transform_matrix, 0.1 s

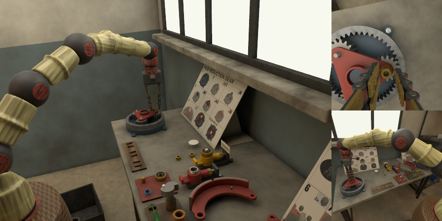R 789 240 908, 0 -1 -100, 86 -52 0, 27. Camera 21 -829 1432, 57 73 -39, 76 -64 -8
matrix: 0.516 0.856 -0.001 0.789 0.856 -0.516 -0.005 0.240 -0.005 0.002 -1.000 0.908; gripper: 0.027

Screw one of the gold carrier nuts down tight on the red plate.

matrix: 0.002 1.000 0.001 0.788 1.000 -0.002 -0.005 0.240 -0.005 0.001 -1.000 0.907
